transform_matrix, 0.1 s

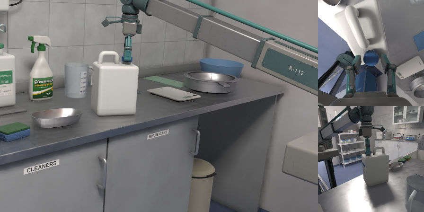R 894 115 232, 0 0 -100, 77 -64 0, 54. Camera -310 1280 498, 63 -73 -26, -73 -67 9
matrix: 0.643 0.766 0.003 0.894 0.766 -0.643 0.000 0.115 0.002 0.002 -1.000 0.232; gripper: 0.054

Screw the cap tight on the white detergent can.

matrix: 0.648 0.758 0.076 0.884 0.759 -0.650 0.013 0.113 0.059 0.049 -0.997 0.269; gripper: 0.060
